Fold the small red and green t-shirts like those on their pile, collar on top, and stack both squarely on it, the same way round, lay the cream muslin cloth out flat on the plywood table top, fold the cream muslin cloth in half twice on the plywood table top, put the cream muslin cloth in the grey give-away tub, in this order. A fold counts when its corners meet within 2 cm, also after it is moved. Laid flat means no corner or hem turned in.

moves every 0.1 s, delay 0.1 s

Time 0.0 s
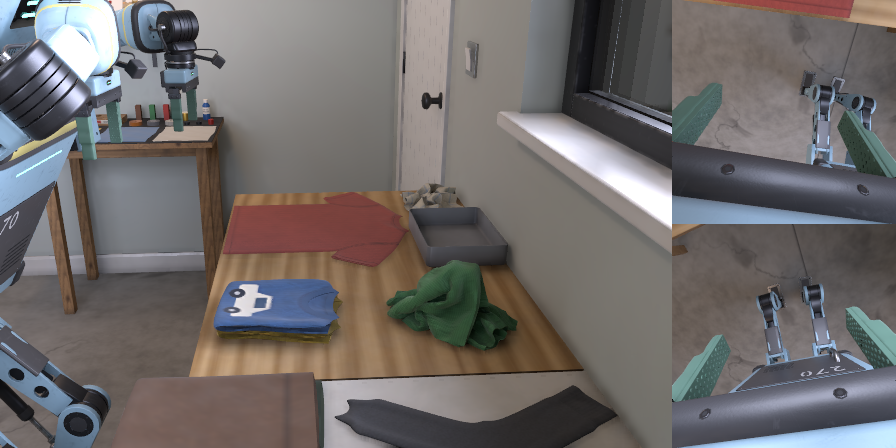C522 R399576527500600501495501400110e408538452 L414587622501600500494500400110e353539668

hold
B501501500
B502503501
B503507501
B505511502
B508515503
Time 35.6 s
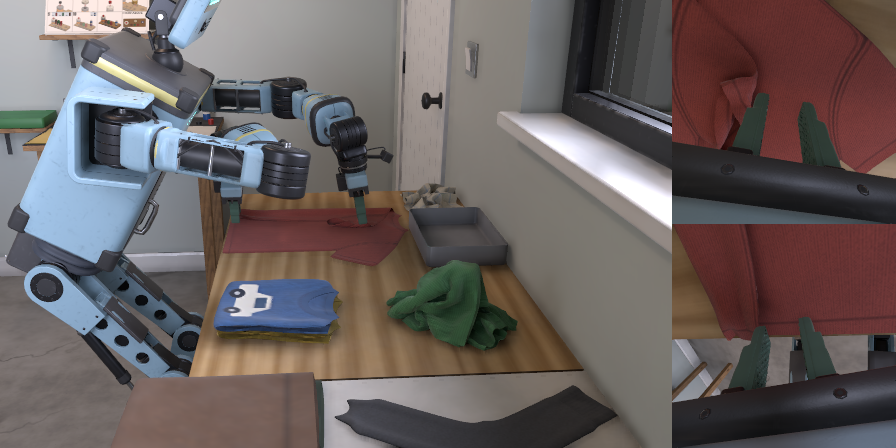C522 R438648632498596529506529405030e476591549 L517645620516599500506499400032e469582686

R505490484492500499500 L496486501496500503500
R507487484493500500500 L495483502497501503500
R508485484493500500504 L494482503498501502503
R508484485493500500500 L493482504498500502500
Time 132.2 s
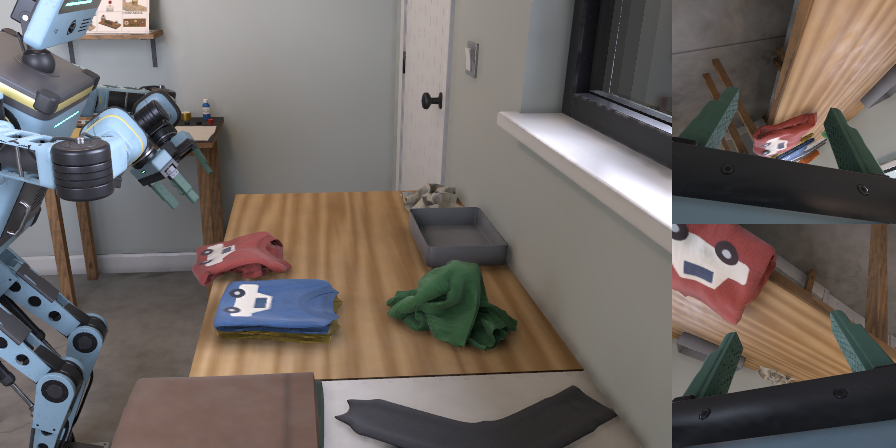C522 R415627603558580513431540561084e391582519 L409633657558571461579439505081e363597754

R500503507497488495500 L501501496501500499503
R500502507496487495500 L502500497501499499500
R499503507496487495503e499498497 L502500497501499499500
R499503507497487495500e498498498 L502500496501499499500
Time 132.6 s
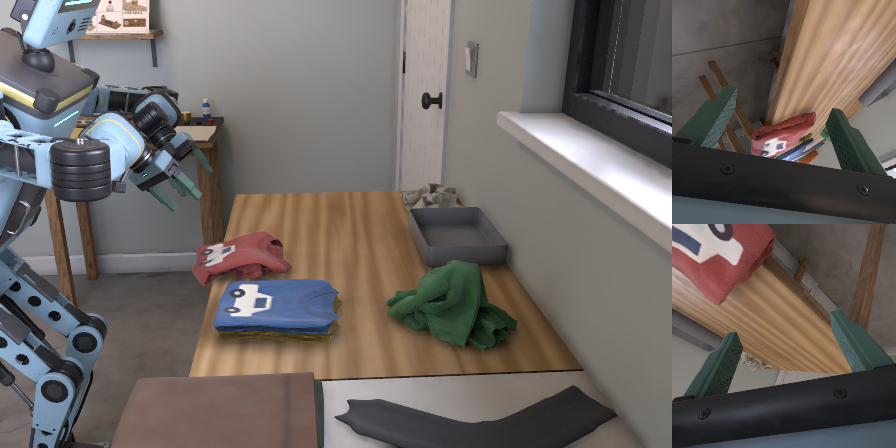C522 R415629605561577520425548544084e391583518 L409633655560571462578437505085e365598752

R499503507497487495500e498499497 L502500496501500499500
R499504506497488496500 L502500497501500499503
R499503507496488495500 L502500497501499498500
R499503507496487495500 L501500496
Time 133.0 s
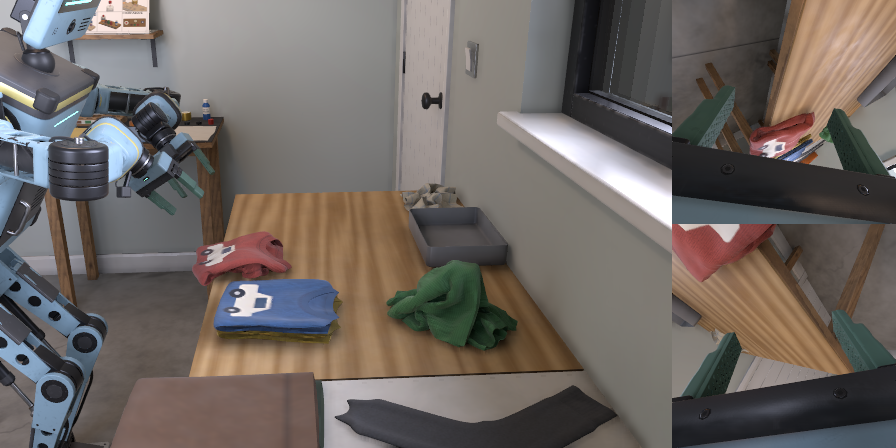C522 R414630608562574528422556527087e390583517 L410633654561570463577436504088e367599750

R499504507497487495503 L501500496501499499500
R499505506497488495500 L502500497501499499500
R499505506496487495500 L502500497
R499504507496487495500 L501500497501500499500
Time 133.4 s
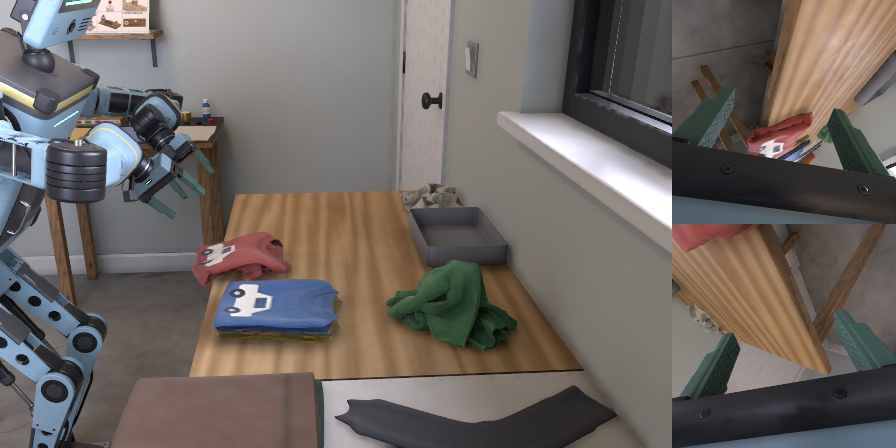C522 R414632611561571535423563509090e390584516 L411634652563570465575434505088e369600748

R499504507497488496500 L501499497501499498500
R499503504498493498500 L501500498
R500501501500498499500
Re500497500
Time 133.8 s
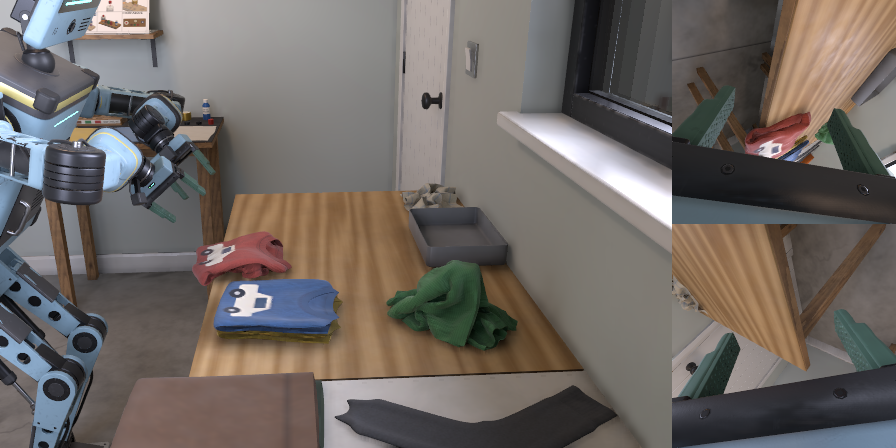C522 R414633613560569541426567495090e389584515 L411634651564569466574433505088e370601746

hold
hold
hold
B500498500
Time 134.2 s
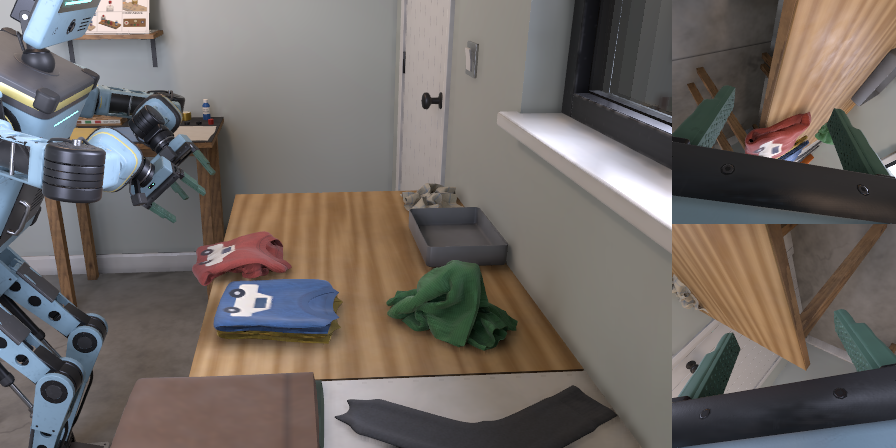C522 R414633613560569541426567496090e389583515 L411634651564569466574433505088e370600746

B501493500
B501488500
B500483500
B500479500
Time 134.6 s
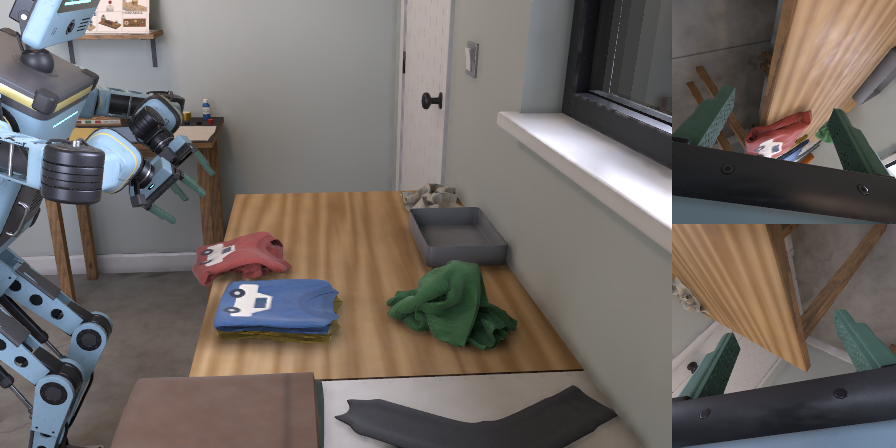C522 R414633609560569541426567496090e390583511 L412634647564569466574433505088e371600742

B501475500
B501471500
L501500499 B501468499
B501466499
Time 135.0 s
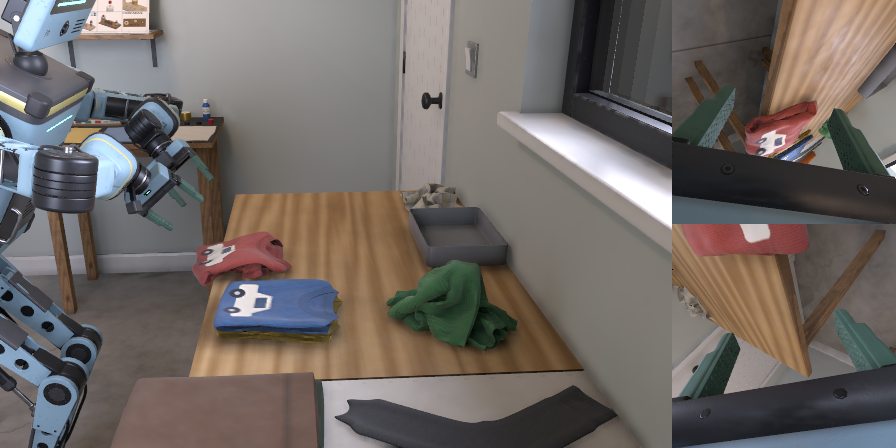C522 R415633597560569541426567496090e391583499 L413634634564569466574433505088e372600729

B501465500
B501464500
B501463500
B501463499
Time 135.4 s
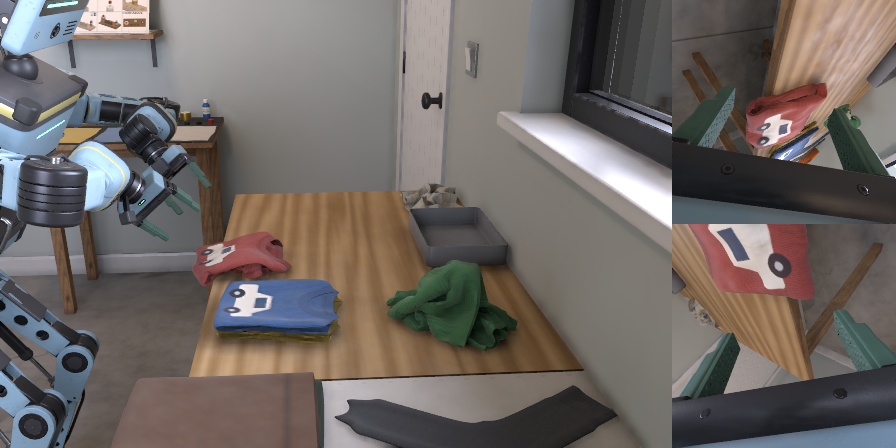C522 R417633581560569541426567496090e392583483 L414633619564569466574433505088e374600714

B501464500
B501465500
B501467500
B501470499
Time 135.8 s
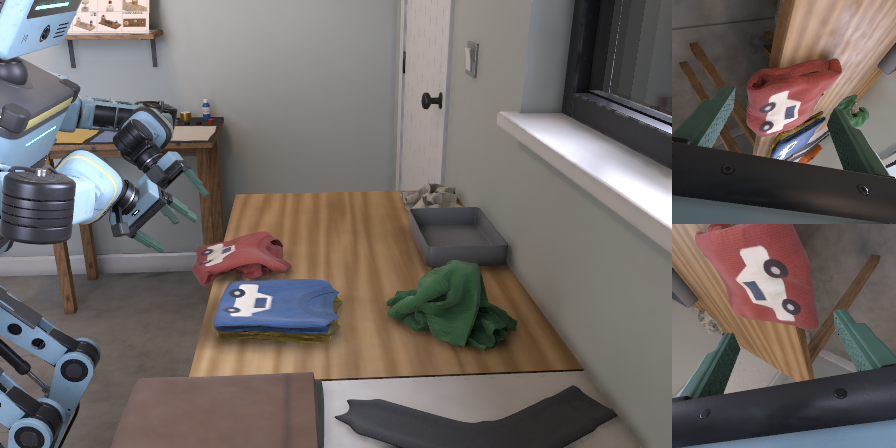C522 R418633566560569541426567496090e393583468 L416633603564569466574433505088e375600698

B500474500
B500478500
B501482500
B501486500
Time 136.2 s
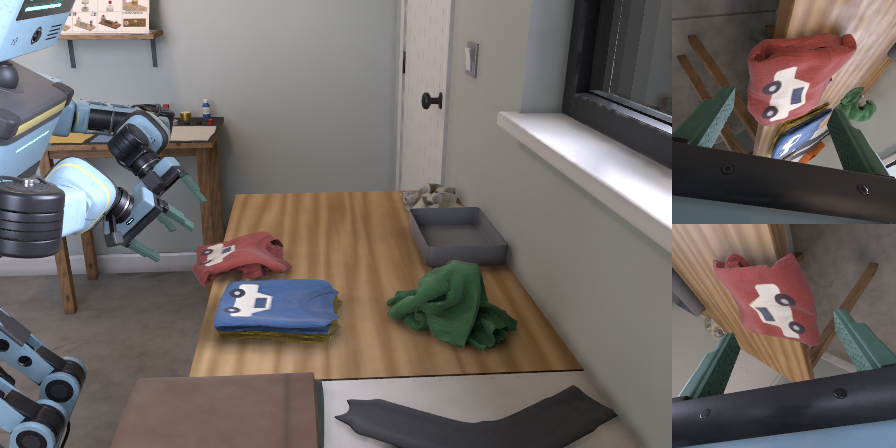C522 R419633555560569541426567496090e394583458 L416633593564569466574433505088e376600688

B500491500
hold
hold
hold
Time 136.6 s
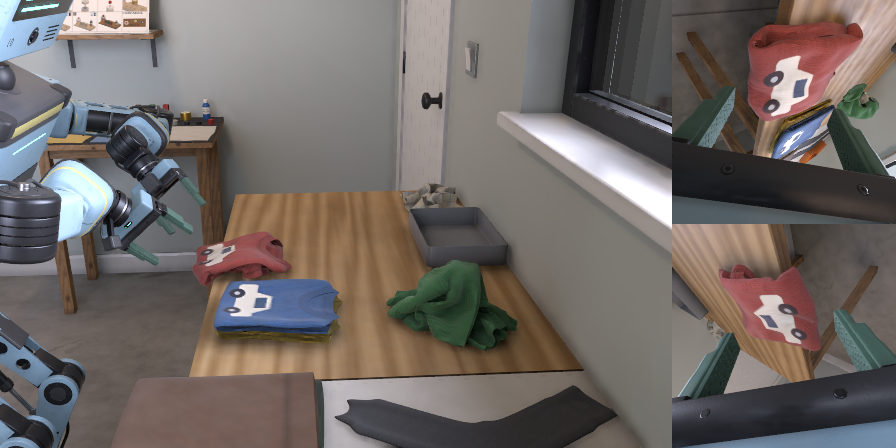C522 R419633553560569541426567496090e394583455 L417633591564569466574433505088e376600686

hold
L500500499
hold
hold
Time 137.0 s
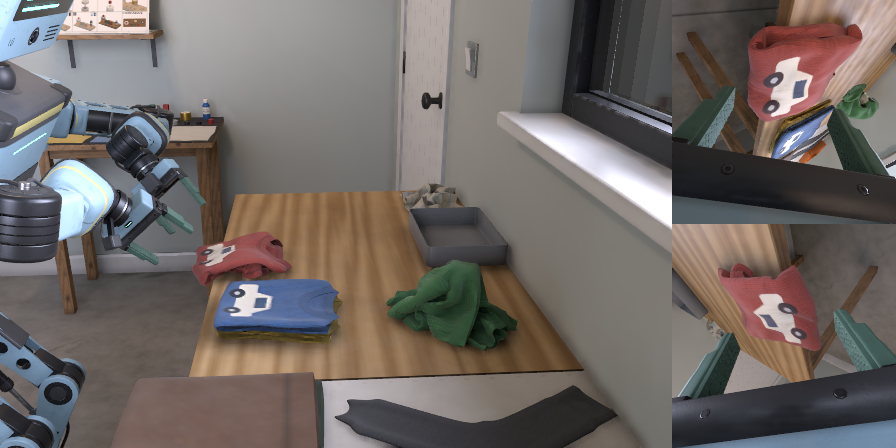C522 R419633553560569541426567496090e394583455 L417633591564569466574433505088e376600686

R500506500 L500507501500500499503
R501513500500500499503 L501513501500500499504
R502517501500500498500 L501517502500500499500
R503517502 L501519502500500499500
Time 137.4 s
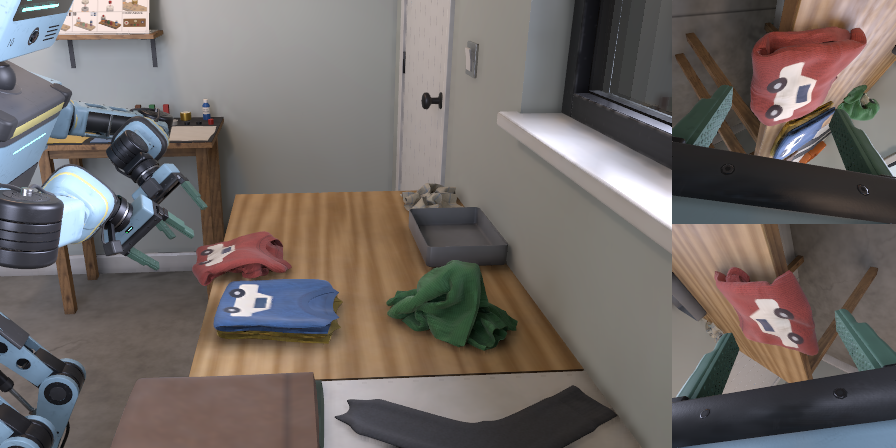C522 R419638553561568541427568496093e394587456 L417638591565568466573432504092e374603687

R504518503500500498500 L502519501500500498500
R505518503 L503519501500500498503
R507517503500499498500e501510504 L503518501500500498500
R509516504500499498503e501509503 L504517501500500498500
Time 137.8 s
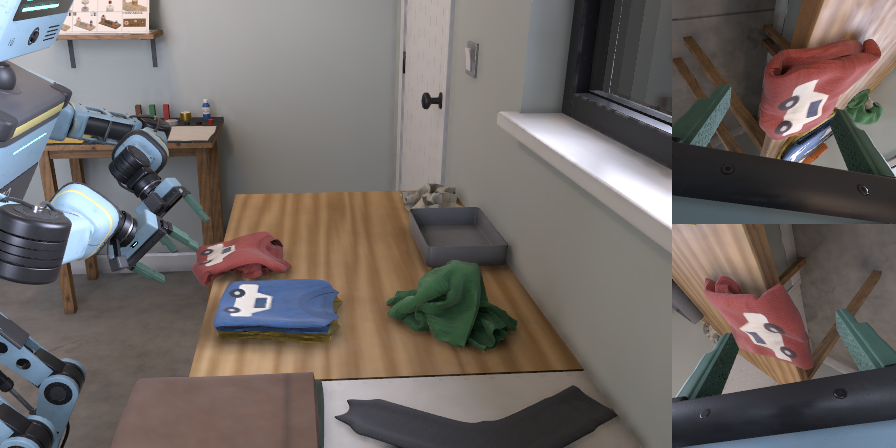C522 R422646555562566541429570496093e394592457 L418646592567566466571430504095e372609687

R510515505e502508505 L508515500
R512513505e502507506 L513513499
R515512505e503504507 L518512499
R517510506501500500496e503504507 L520509498500500500497
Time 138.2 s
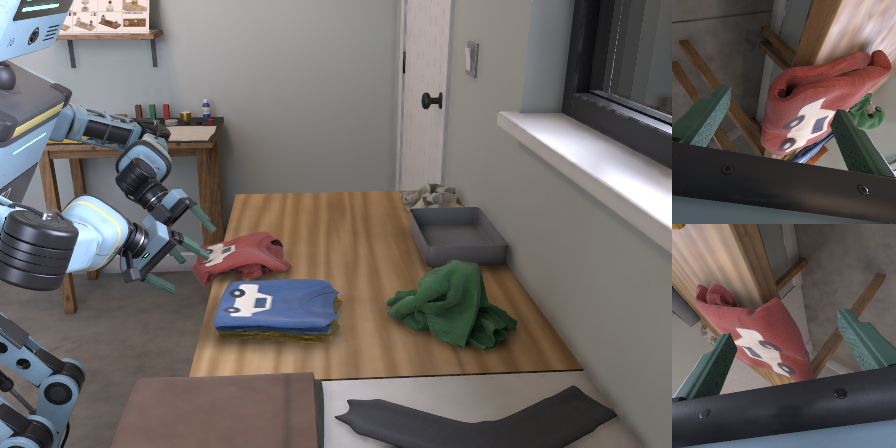C522 R427652557563566541429570495096e395595460 L423652591567566466571429504095e372611686

R517508506e504502507 L518507498
R515506505 L516505498
R514503505 L515504499
R511502505 L513503499e505497496
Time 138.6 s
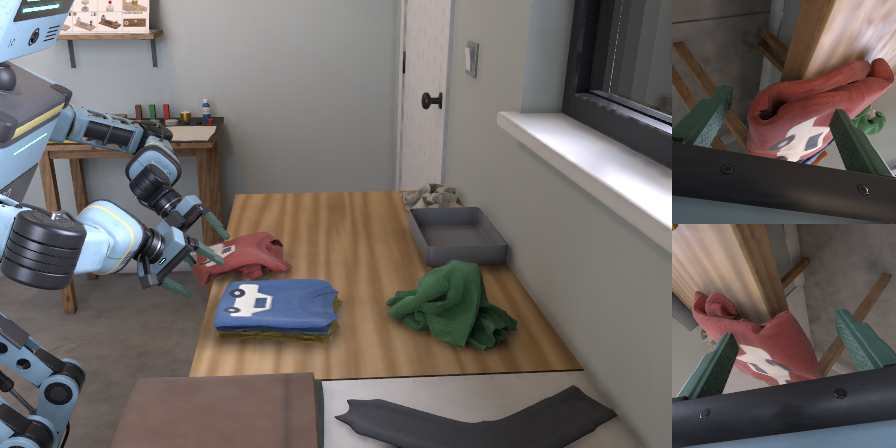C522 R434654559563566542429571496092e397596463 L430655591567566466571429504092e374611683

R506501503 L507502499
R503500500500501499497 L502500499500499500497
hold
R499500500500500500500 L500500500500500500500
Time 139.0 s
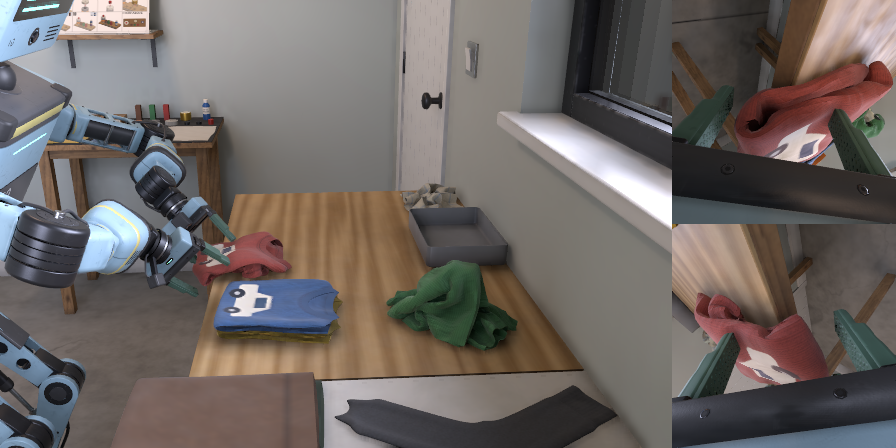C522 R436655560564565541430571496089e397596464 L432655590568566467571429505089e375611682

hold
R500500500
hold
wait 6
R500500498500500500483 L500500501500500500483
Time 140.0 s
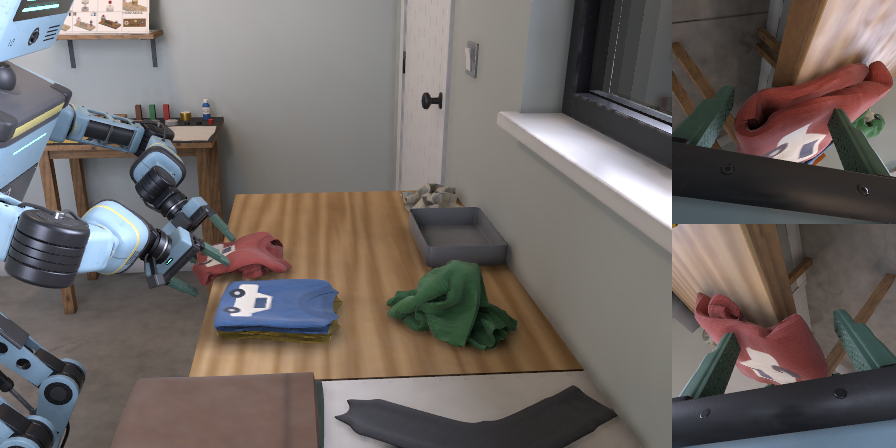C522 R435655560563565541429571496089e397596464 L432655590568566466571429504089e375611683

R500500497500500500466 L500500501500500500466
R500500497 L499499500
R500499499500500500475 L500499500500500500490
L500498500500500500490
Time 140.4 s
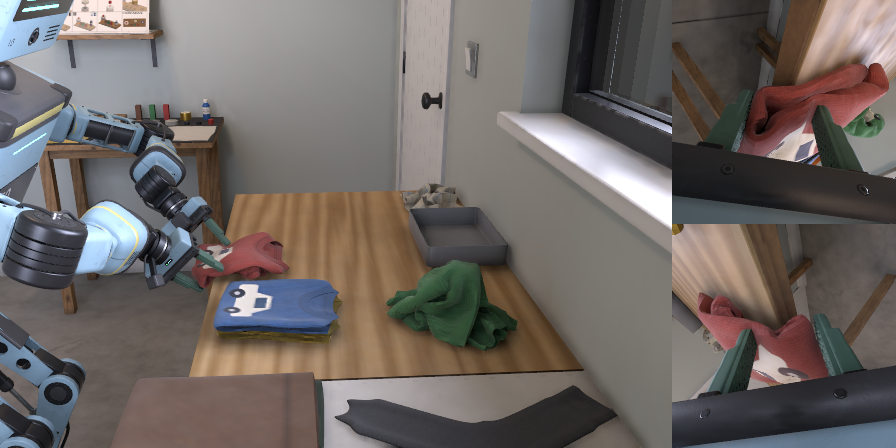C522 R435655559563565541429571496041e397596463 L432655590568566466571429504061e375611683

R500499500500500500490 L500498500500500500490
R500499500500500500490 L500499500500500500490
R500498500500500500490 L500499500500500500490
R500498500500500500490 L500498500500500500490
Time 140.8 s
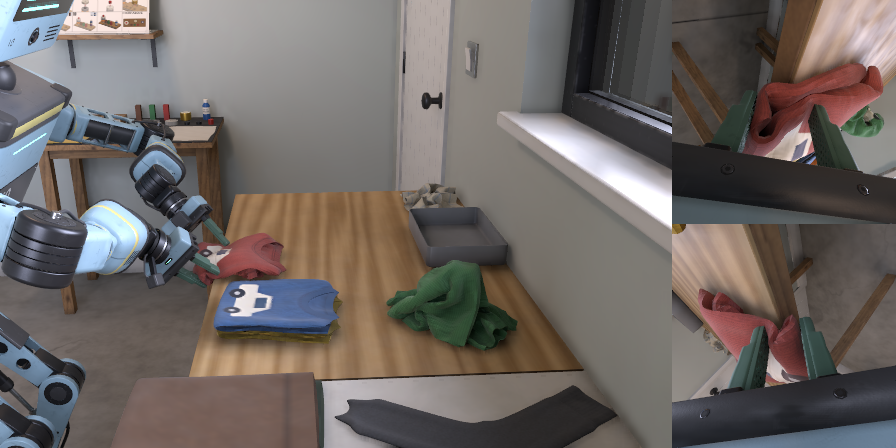C522 R435654559563565541430571496021e397596463 L432655590568566466571429504041e375610683

R500499500500500500490 L500498500500500500490
R500499500500500500490 L500499500500500500490
R500499500499500500494 L500499500500500500490
R500500500499500500494 L500499500500500500490
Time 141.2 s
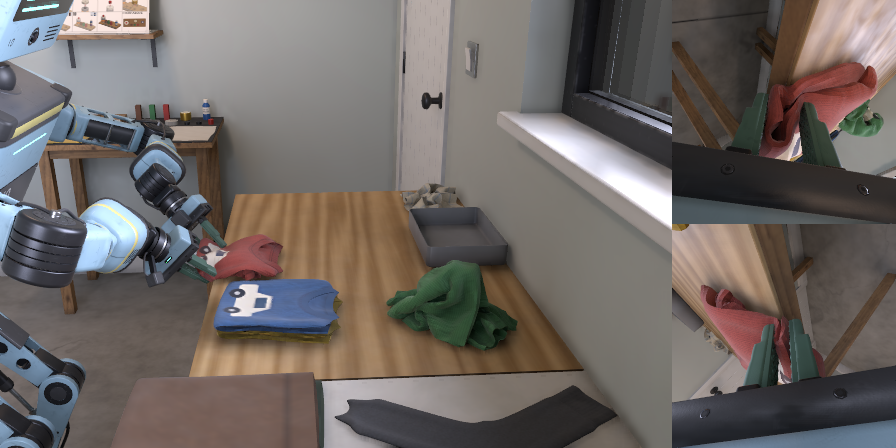C522 R435653559564565541430571496009e397595463 L432654590568566466571429504021e375610683

R500501500500500500495 L500500500500500500490
L500500500500500500490
L500501500500500500493
L501501500500500500494
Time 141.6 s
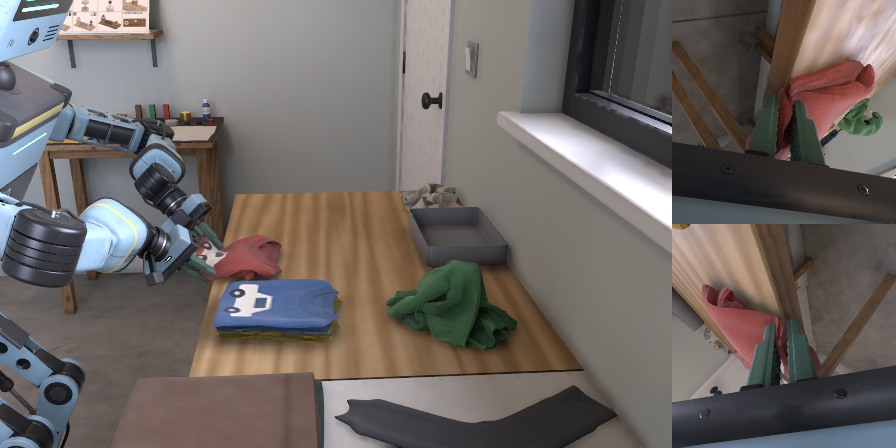C522 R435653559564565541430571496008e397595462 L432653590568565466570429504010e375610683

R501501500 L501502501500500500495
L501502501500500500495
hold
hold
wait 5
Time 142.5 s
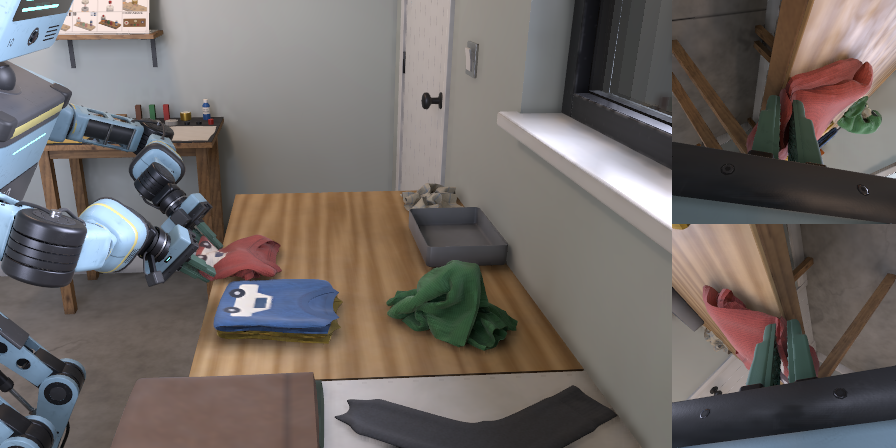C522 R435653559564565541430571496008e397595462 L432653590568565466570429504009e375610683

R501494500500500502500 L501496500501500502500
R501488499500500503500 L501489500501500504500
R501482499499500504500 L501484500500500504500
R500481500499500504500e503479500 L501481500499500504500
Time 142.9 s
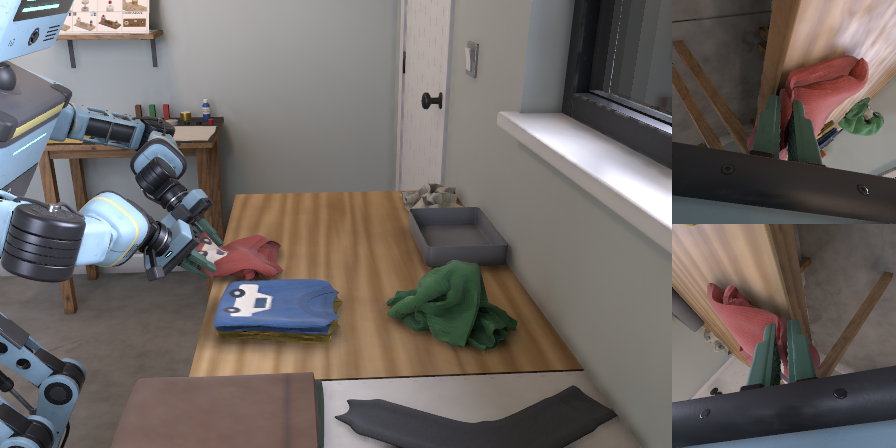C522 R436648558560568541426568496008e397591462 L432648590565568466574432504009e376607683

R500479500500500504500e502478499 L501479500500500504500
R501479500500500505500 L502478500500500505500
R502478499499500506500 L502477499500500505500e508480498
R502476499499500506500 L503476499500500505500
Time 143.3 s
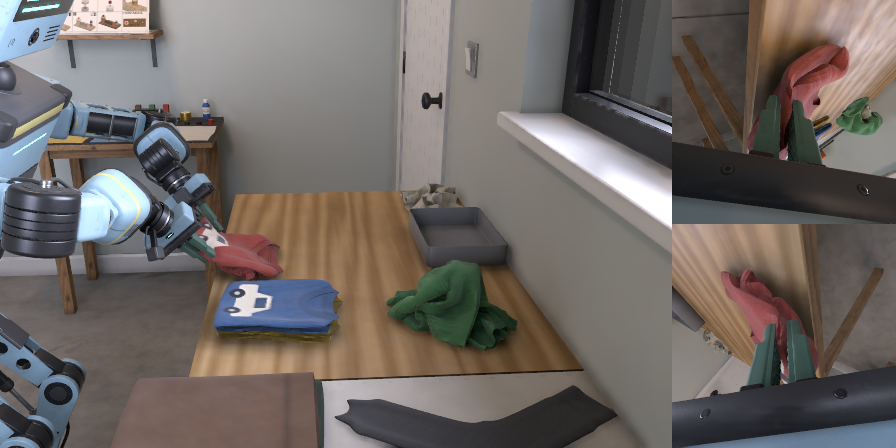C522 R436640558556572541422563496008e398582462 L433640590561572466577437505009e379600683

R503475500500500506500 L504475500499500506500
R504475500500500507500 L504474500499500507500
R505474500499499508500 L505473500500500508500
R506473499499499508500e499476502 L506473500500500508500
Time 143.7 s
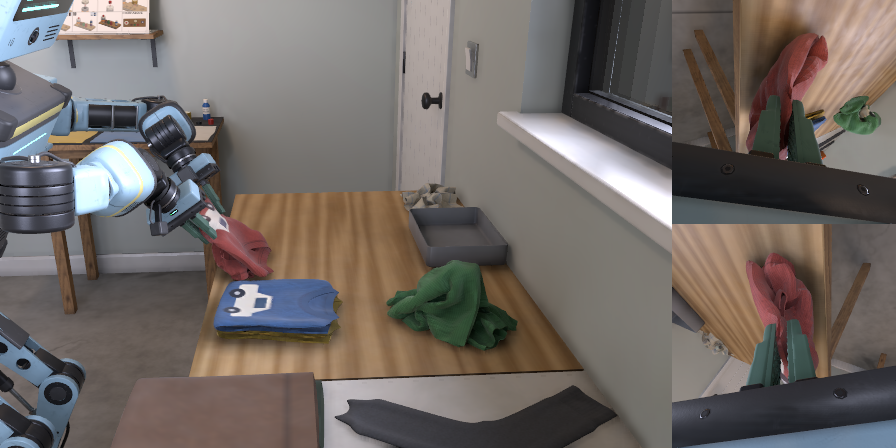C522 R438628558548578540416555495008e398573461 L435629591553577466583445505008e382592682

R507473500500500508500e499478503 L506473500499501508500e506480496
R507473500499500508500 L507473500499501508500
R508474500499500508500 L508473501499500508500
R508476500499500508500 L508475500499500508500
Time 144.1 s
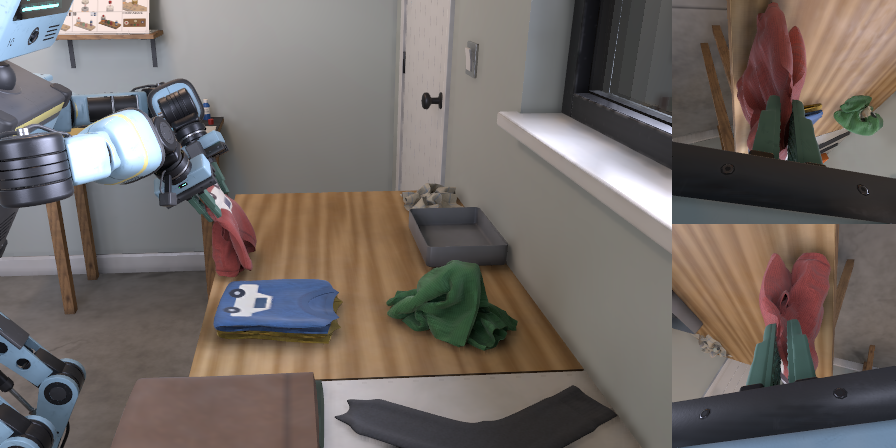C522 R441617558539583540411544494008e397565463 L439617591544583465589455505008e385584680

R509475500500500507500 L509474500500500507500
R509475500500500505500 L509475501500500506500
R509477500500500505500 L509476501499500505500
R510478501500500505500 L510477501499500505500
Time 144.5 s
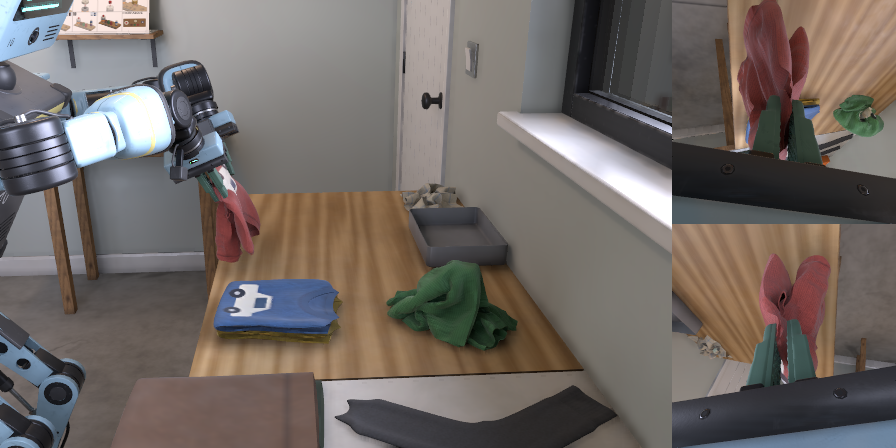C522 R445606558531586540407536494008e398561466 L443606591536586464593464506008e387578676

R511479501499500505500 L510478500500500505500
R511480500499500505500e502489511 L510480500500500504500
R510482500500500504500 L510482501500500504500
R510483500500500504500 L509483501500500504500
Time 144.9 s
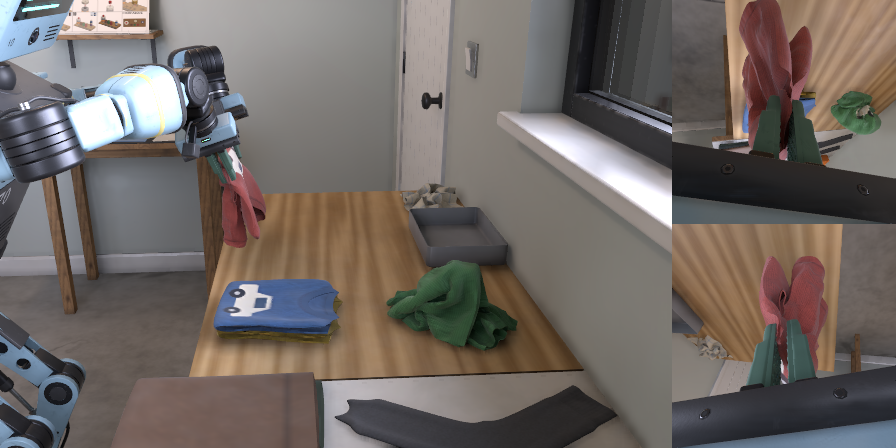C522 R449597558525588539405530494008e399557470 L447598591530588464595470506008e390574671

R509485500500500504500 L509484500499500504500
R508487500500500503500 L508486501499500503500
R505493500 L505493501
hold
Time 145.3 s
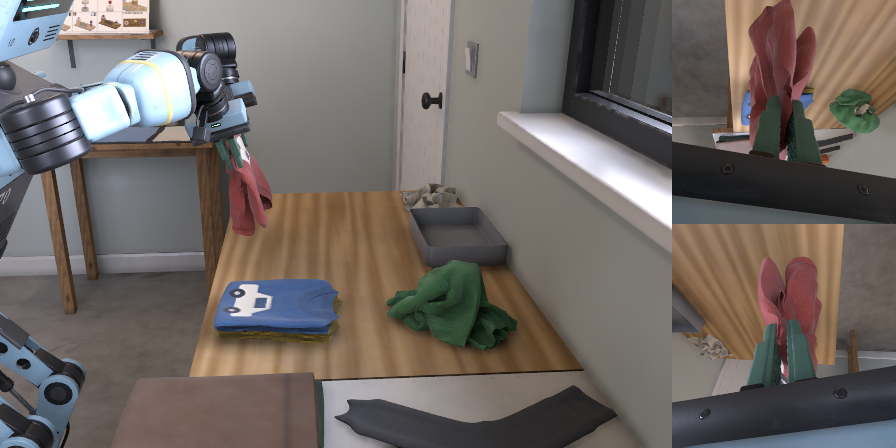C522 R453592558522589539404526494008e400556473 L451592592526589464596474506008e392571668

L500500500
hold
hold
hold
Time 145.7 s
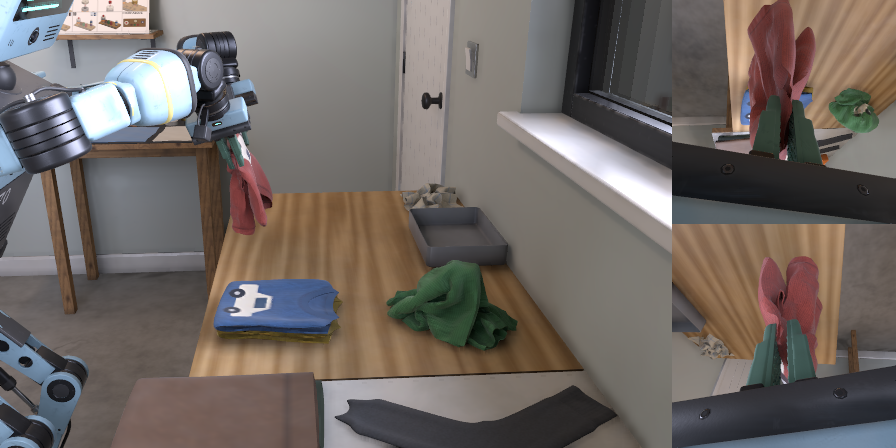C522 R453592558522589539404526494008e400556473 L451592592527589464596474506008e392571668

hold
hold
hold
hold
B501497499
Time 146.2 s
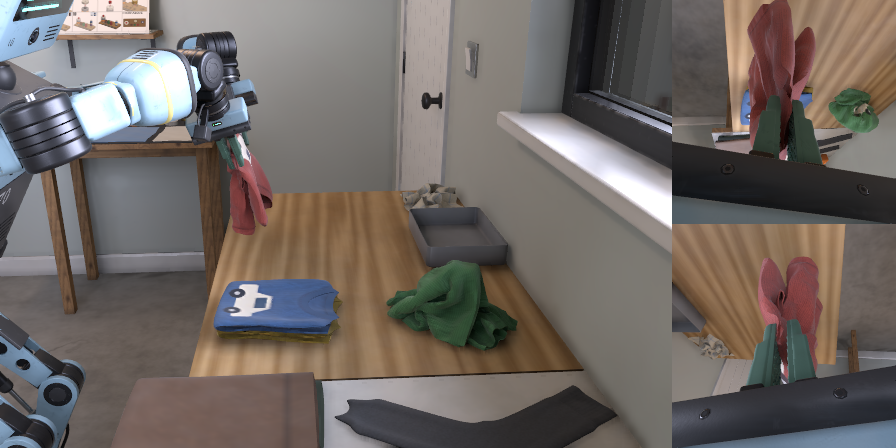C522 R453592558522589539404526494008e400556473 L451592592527589464596474506008e392571668

B503492498
R500500499500500501500 B506486497
B508480496
B510475495
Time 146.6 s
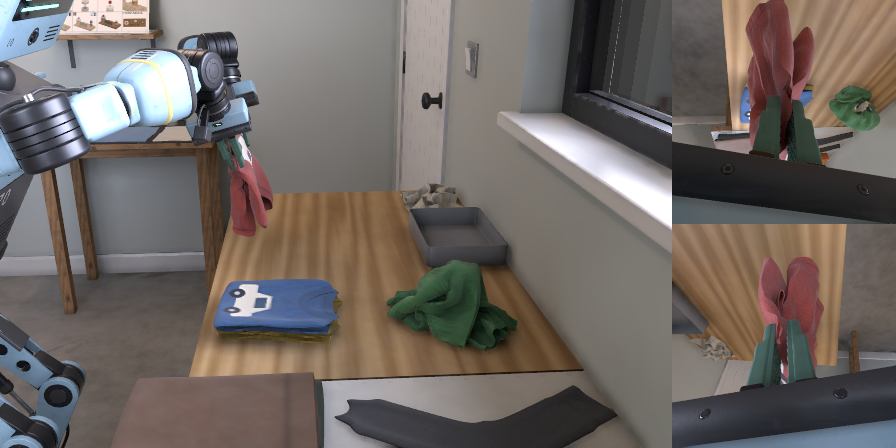C522 R454592553522590539404526495008e401556467 L453592587527589463596474506008e395571662

B511472494
B512469494
B513466493
B514464493
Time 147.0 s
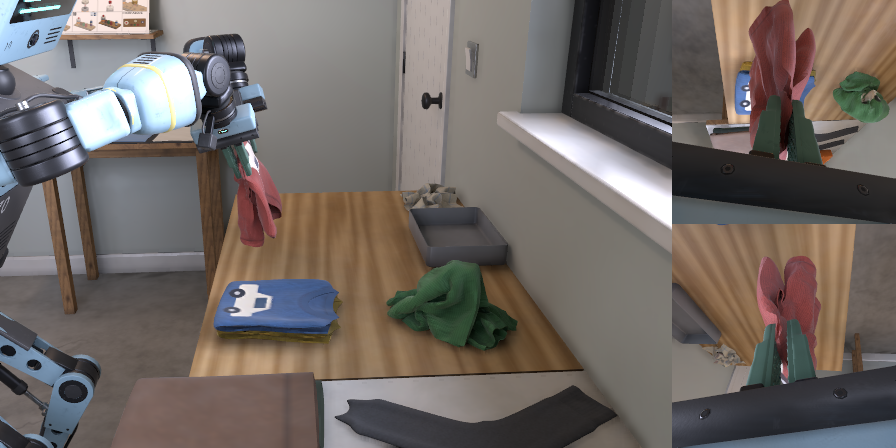C522 R460592538523590538403526496008e405556452 L459592572526589463596474504008e403571647

B515463493
B515464493
B514465492
B513467493
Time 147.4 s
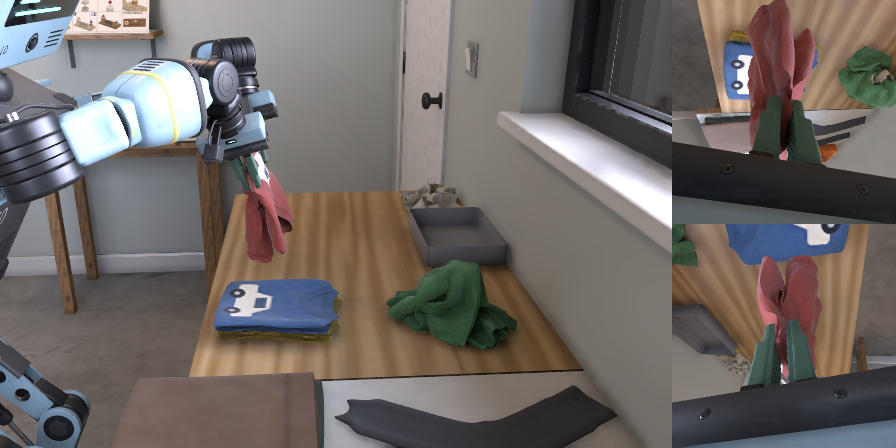C522 R467592519523590538403526498008e410556435 L466592553525589463596474502008e412571630

L499499500 B512470494
B510474495
R500500501 L500500501500501501500 B508478495
B507483496
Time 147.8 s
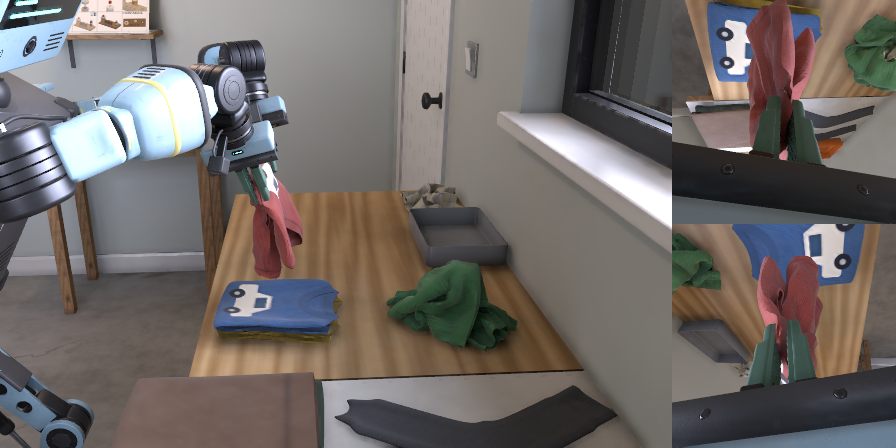C522 R471592504524589538403526500008e413556421 L471592537524589462597474500008e418571616

L499500501500500500500 B505488497
B502494499
hold
hold
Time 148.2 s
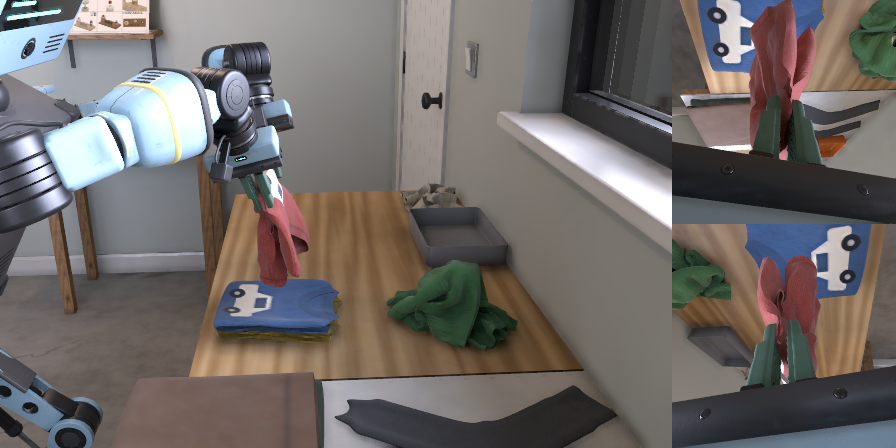C522 R473592498524589538403526501008e414556418 L473592532524590462597474499008e420571612

hold
hold
L500500499
hold
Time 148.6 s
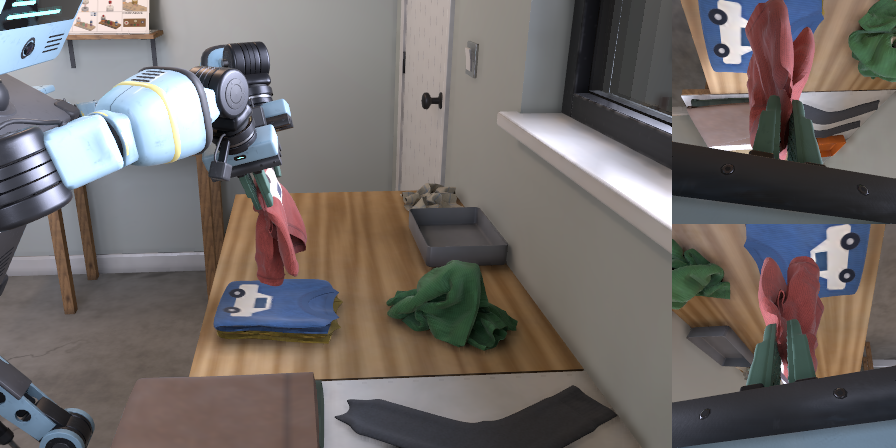C522 R473592499524590537403526501008e414556418 L473592532524589462597474499008e420571613

hold
hold
hold
hold
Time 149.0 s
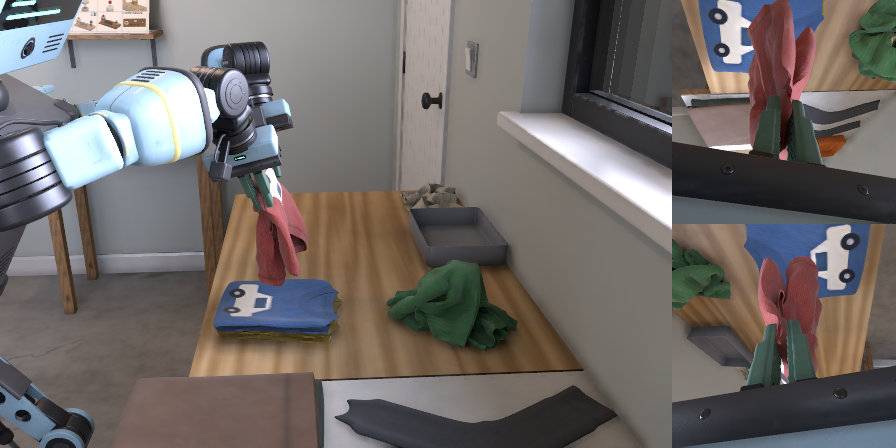C522 R473592499524590537403526501008e414556418 L473592532524589462597474499008e420571613

hold
hold
hold
hold
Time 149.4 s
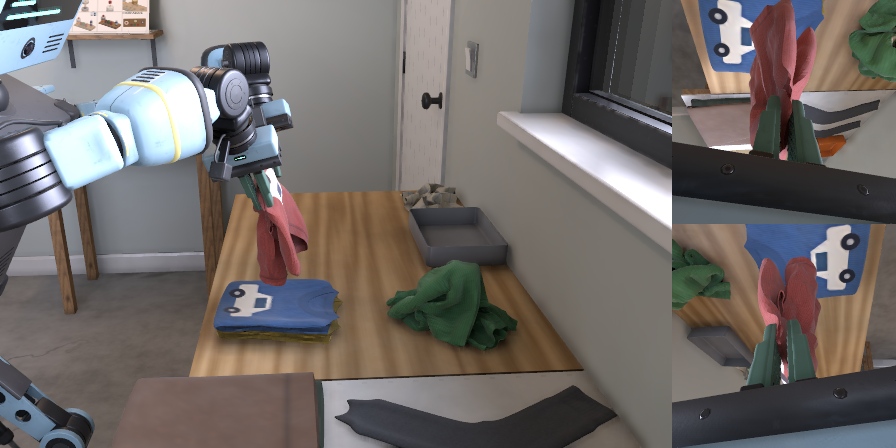C522 R473592499524590537403526501008e414556418 L473592532524589462597474499008e420571612

hold
hold
hold
hold
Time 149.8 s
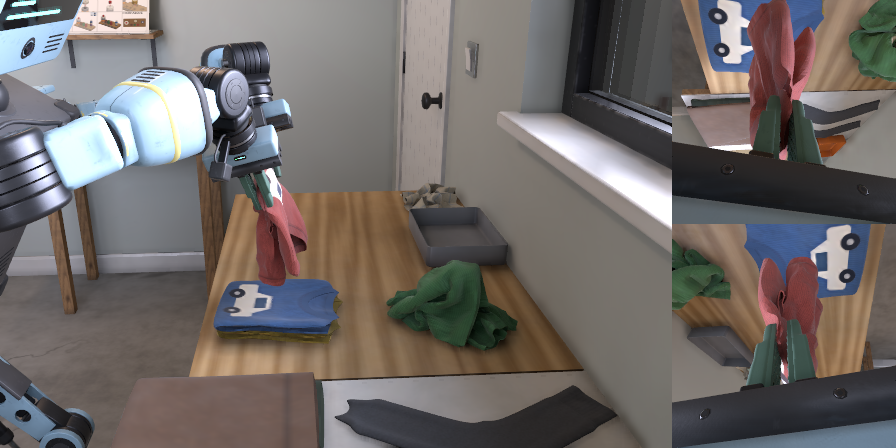C522 R473592499524590537403526501008e414556418 L473592532524589462597474499008e420571612

hold
hold
hold
hold
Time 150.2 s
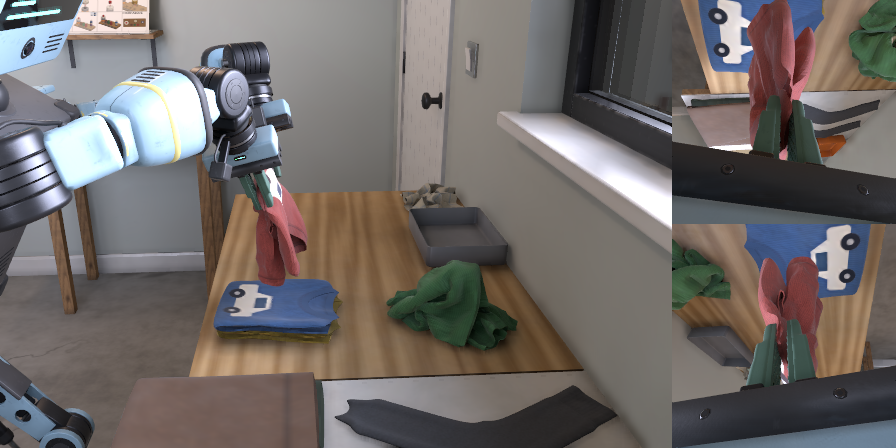C522 R473592499524590537403526501008e414556418 L473592532524589462597474499008e420571612

hold
hold
hold
hold
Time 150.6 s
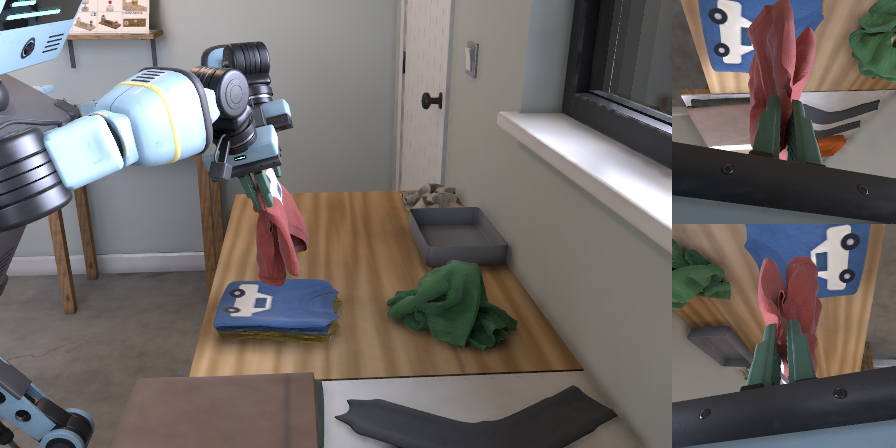C522 R473592499524590537403526501008e414556418 L473592532524589462597474499008e420571612

hold
hold
hold
hold
